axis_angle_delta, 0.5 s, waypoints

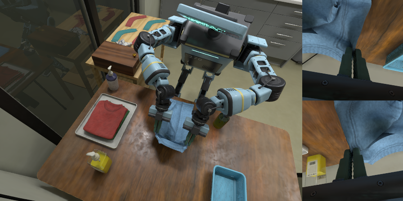R 727 -77 142, 58 10 -81, -11 99 5, 5. L 719 90 141, 59 -1 -80, -4 100 -5, 5. Base. Camera 1039 9 871, -53 -22 -82, -43 90 4

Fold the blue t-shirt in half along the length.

right position: 3.2 0.2 0.0; rotation: -0.01 -1.00 -0.05 0.1; gripper: 0.7
left position: 3.2 0.0 0.1; rotation: -0.37 -0.87 -0.32 0.2; gripper: 0.7
base: -3.0 -0.1 0.0
